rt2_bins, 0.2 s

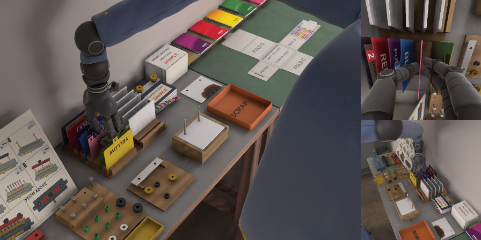R 790 146 892, 0 0 -100, -95 -30 0, 5, tips 0 -14 176, 15 13 178, -15 13 178. Base. Camera -295 657 2028, 59 -44 -67, -59 -81 0

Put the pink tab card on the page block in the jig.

0 128 128 126 128 128 128 255 128 131 128 128 125 128 128 125 128 128 128 128
